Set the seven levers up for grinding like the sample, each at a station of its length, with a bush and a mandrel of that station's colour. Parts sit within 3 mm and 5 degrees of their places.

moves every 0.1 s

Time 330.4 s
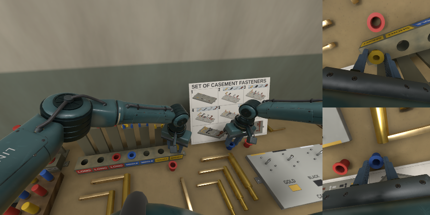C540 R582634345500600500401500484034e618542289 L515632334502600505409500542039e451549301

L500499501
L500498501500500500494
hold
hold
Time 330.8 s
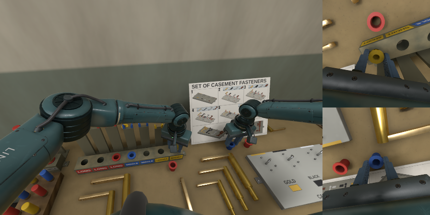C540 R582634344500600500401500484034e618542289 L515632334502600505409500542035e450549301

L500501500
L500502500500497500500
L499502500500484500500
L499502500500469500500e505497500
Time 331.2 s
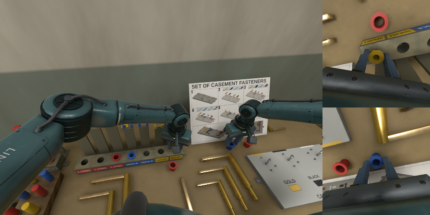C540 R582634344500600500401500484034e618542289 L515632334502600505406500533035e451549301

L499501500500461500497
L499501500500460500500
L500501500500460500500
L500501500500460500500e506499499
